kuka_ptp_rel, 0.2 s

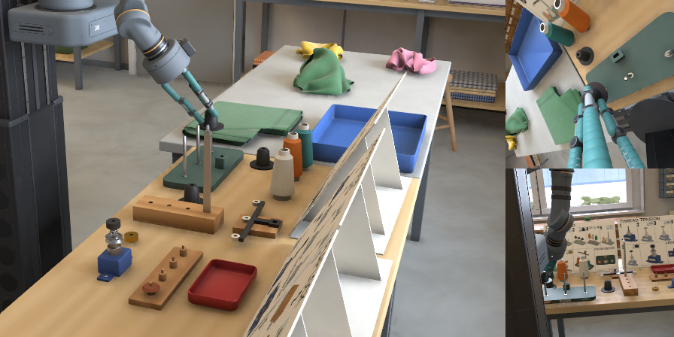R joints -39 100 54 134 82 43 -174, 450 -14 126, 48 37 -79, 18 -93 -32, 34. Torso joints 879. Base. Camera 1075 -1656 682, -27 89 -37, 95 30 3

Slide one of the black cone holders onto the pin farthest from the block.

PTP_REL {A1 -5.75, A2 4.91, A3 7.11, A4 -7.18, A5 0.68, A6 0.14, A7 0.09}
GRIP(0.0)
